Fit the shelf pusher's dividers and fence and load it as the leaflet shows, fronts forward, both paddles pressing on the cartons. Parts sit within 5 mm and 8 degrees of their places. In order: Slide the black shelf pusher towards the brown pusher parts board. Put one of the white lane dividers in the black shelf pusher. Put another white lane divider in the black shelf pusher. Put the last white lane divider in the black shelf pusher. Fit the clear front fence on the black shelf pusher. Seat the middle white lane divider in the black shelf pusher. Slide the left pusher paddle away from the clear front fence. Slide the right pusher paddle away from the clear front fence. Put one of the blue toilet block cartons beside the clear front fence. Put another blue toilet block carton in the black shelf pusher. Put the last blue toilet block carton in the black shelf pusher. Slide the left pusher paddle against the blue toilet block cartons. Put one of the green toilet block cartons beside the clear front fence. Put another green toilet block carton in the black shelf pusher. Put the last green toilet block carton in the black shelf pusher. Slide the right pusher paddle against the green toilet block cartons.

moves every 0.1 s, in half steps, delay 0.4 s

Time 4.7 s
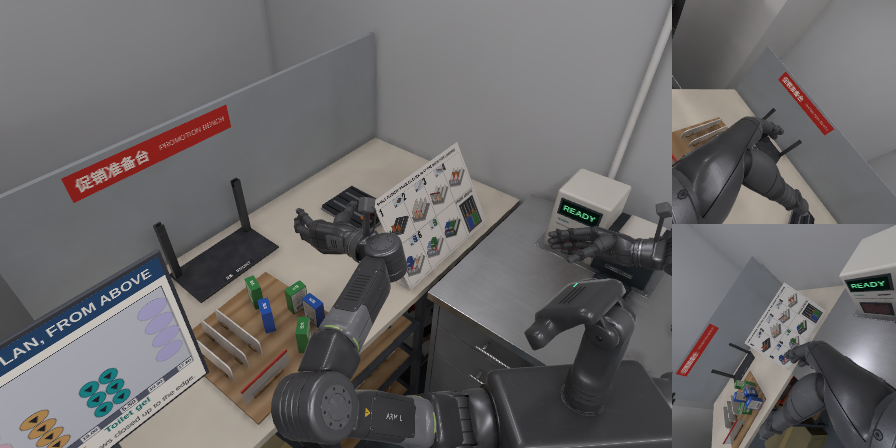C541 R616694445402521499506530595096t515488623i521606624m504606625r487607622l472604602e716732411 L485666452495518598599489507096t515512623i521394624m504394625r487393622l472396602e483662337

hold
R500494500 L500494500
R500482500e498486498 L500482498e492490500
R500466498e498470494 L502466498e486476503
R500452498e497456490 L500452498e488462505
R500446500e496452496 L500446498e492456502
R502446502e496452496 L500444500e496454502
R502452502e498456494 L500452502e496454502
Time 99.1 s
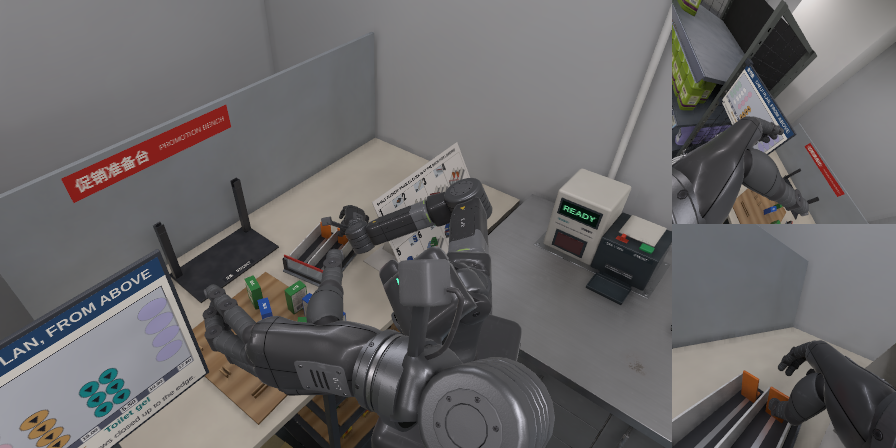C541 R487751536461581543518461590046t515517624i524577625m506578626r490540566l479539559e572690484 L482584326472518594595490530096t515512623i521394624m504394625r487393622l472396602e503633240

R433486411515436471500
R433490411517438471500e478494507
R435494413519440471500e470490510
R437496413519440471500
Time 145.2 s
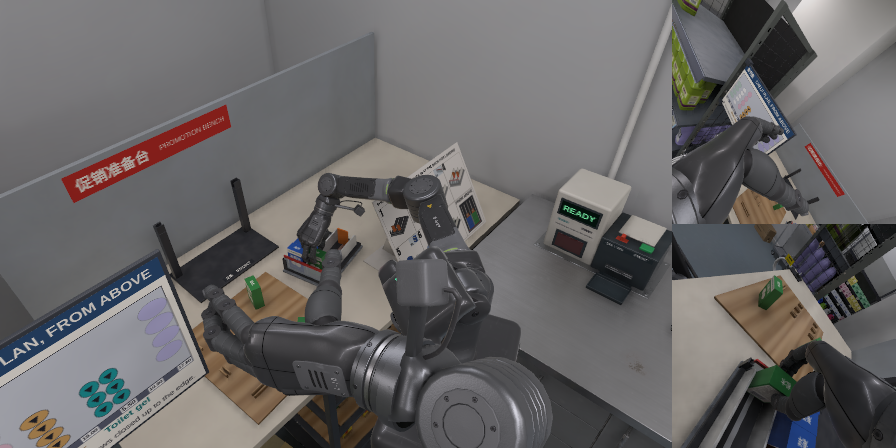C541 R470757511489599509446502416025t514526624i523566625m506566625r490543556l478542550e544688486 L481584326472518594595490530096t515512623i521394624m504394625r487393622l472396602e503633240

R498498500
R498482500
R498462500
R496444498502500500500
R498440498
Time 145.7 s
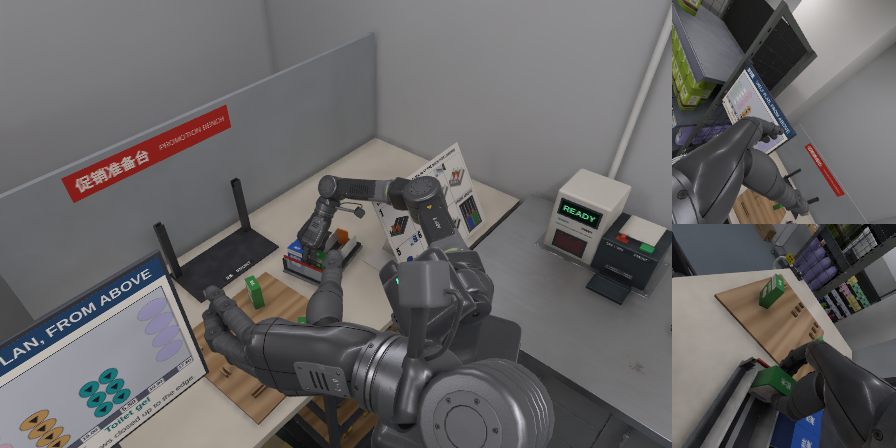C541 R470757511489599509446502416025t514525624i523566625m506566625r490543556l478542550e544689486 L482584325472518594595490530096t515512623i521394624m504394625r487393622l472396602e503633240

R498438498e506474500
R498440498
R496452498
R498466500
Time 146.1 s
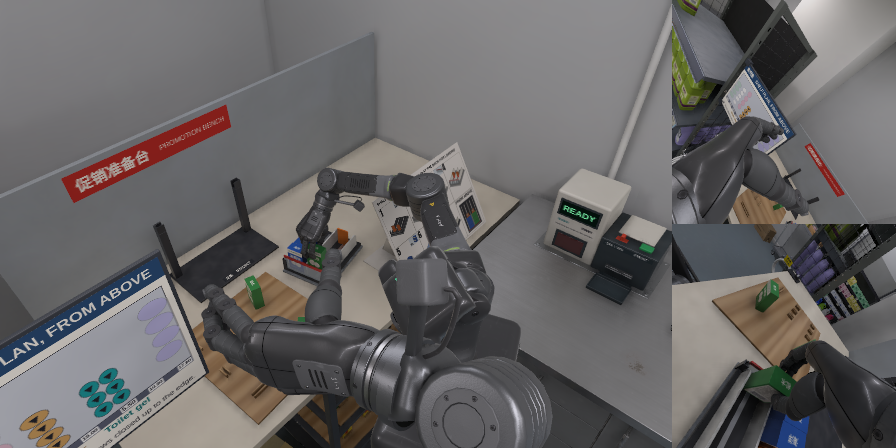C541 R470748511489599510446502416025t514525624i523566625m506566625r490543556l478542550e546685486 L482584326472518594595490530096t515512623i521394624m504394625r487393622l472396602e503633240

R498478500
hold
hold
hold
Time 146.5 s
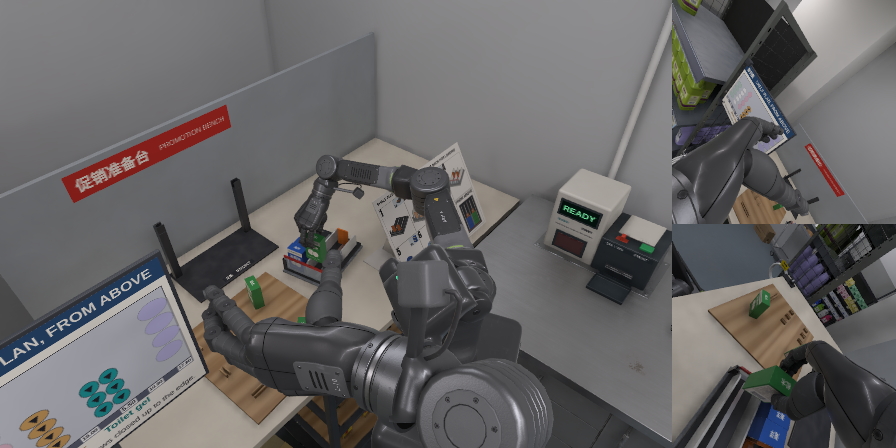C541 R470739511489599510446503416025t514525624i523566625m506566625r490543556l478542550e547682486 L481584325472518594595489530096t515512623i521394624m504394625r487393622l472396602e503633239

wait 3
R498498496
hold
R498498498
hold
hold
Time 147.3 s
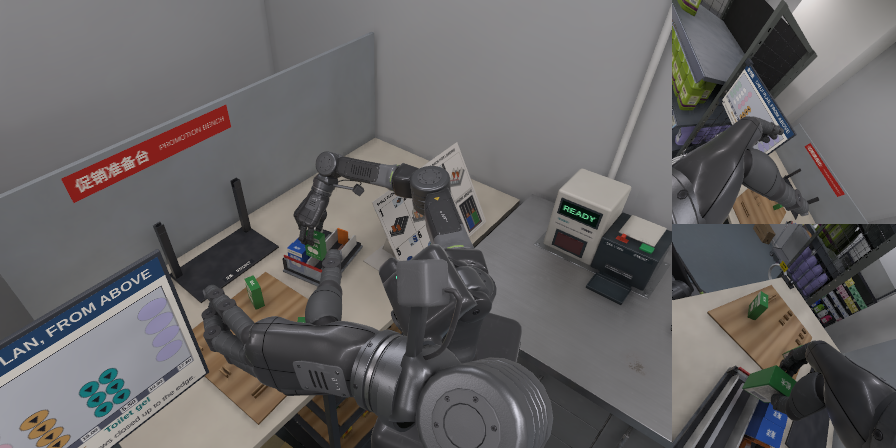C541 R470738511489599510446502416025t514525624i523566625m506566625r490543556l478542550e547681486 L482584326472518594595489530096t515512623i521394624m504394625r487393622l472396602e503633239

R504512500500500502500
R508528500500500504500
R506544500
R500552498
R498556500
R498550498t502512497m500495499
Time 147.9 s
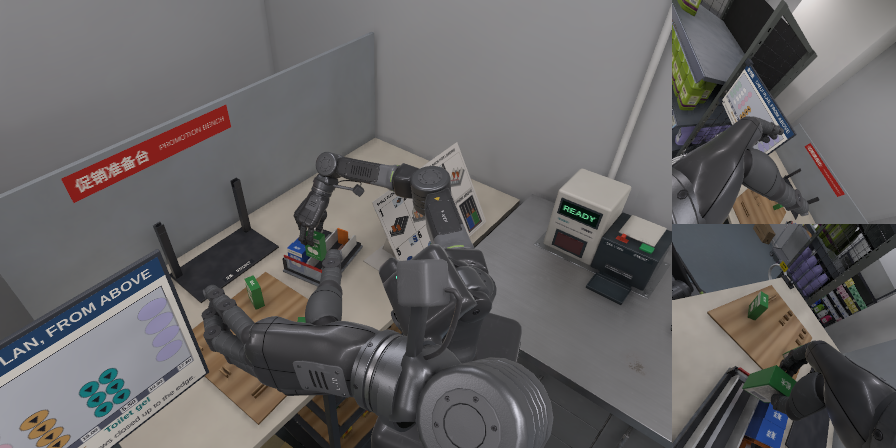C541 R470739511488599510446502416025t514525624i523566625m506566625r490543556l478542550e549683486 L481584326472518594595489530096t515512623i521394624m504394625r487393622l472396602e503633239

R498538498e494506500
R498526498
R498516500
R498512500
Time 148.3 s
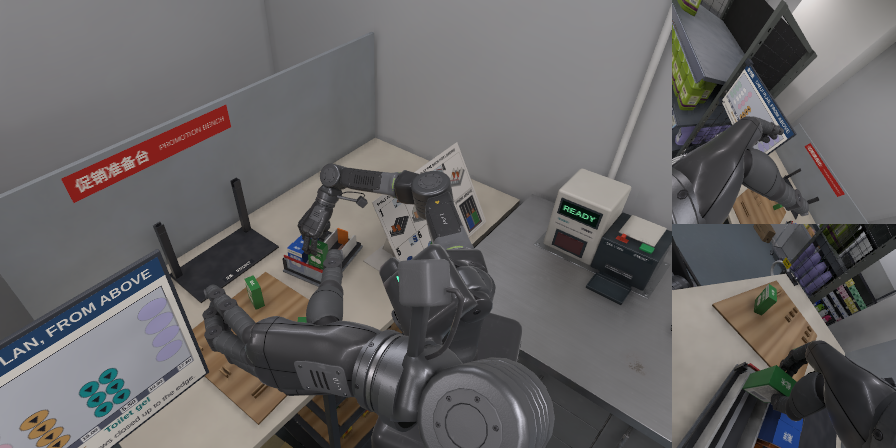C541 R471750511487599510446502416025t514525624i523566625m506566625r490543556l478542550e548687486 L482584326472518594595490530096t515512623i521394624m504394625r487393622l472396602e503633239

hold
hold
hold
hold
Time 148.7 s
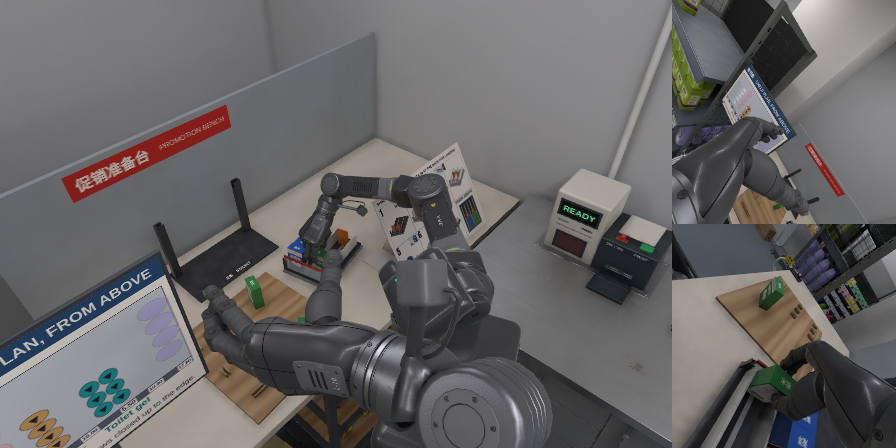C541 R471756511487599510446501416025t515526624i524566625m507566626r490543556l478542550e547687486 L482584326472518594595490530096t515512623i521394624m504394625r487393622l472396602e503633240

R498500498t500506499i499497499m500497499
Rt499500500i500499500m500499500
Rt500499500i500501500m500501500
Rt500499500i500502500m500502500
Rt500499500i500503500m500503500
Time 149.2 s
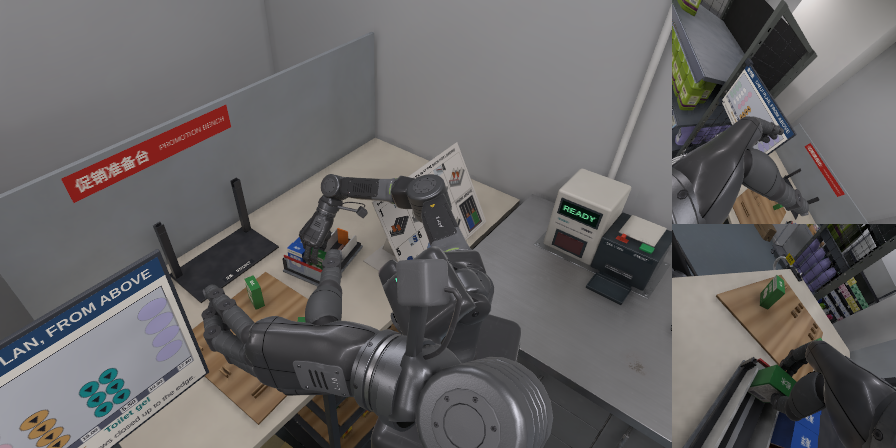C541 R471756511487599510446501416025t515526624i523566625m507567626r490543556l478542550e547688486 L482584326472518594595490530096t515512623i521394624m504394625r487393622l472396602e503633240

Rt500498500i500503500m500503500
Rt500496500i500503500m500504500
hold
Rt500499500m500502500r500499502l500499501
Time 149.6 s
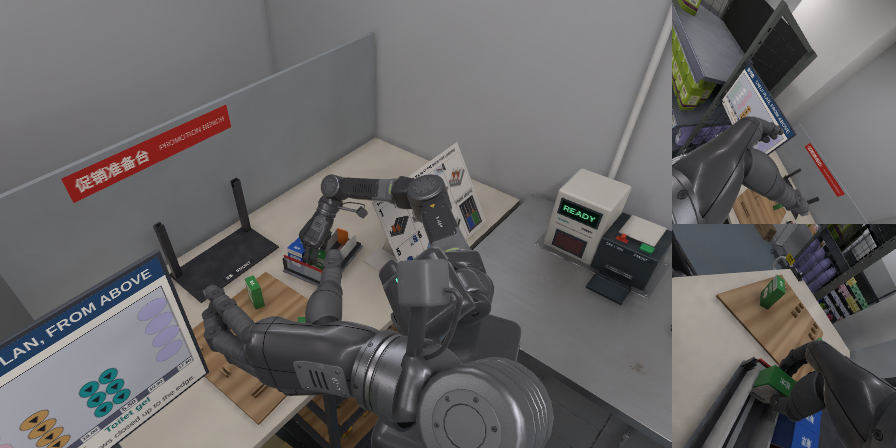C541 R471757511487599510446501416029t515524625i523568625m507568626r490543556l478542550e547688486 L482584326472518594595490530096t515512623i521394624m504394625r487393622l472396602e503633240

Ri500501500r500497503l501498505
Rr500498506l500499504
Rr500499504l501498504
R498488498i500501500l500499504
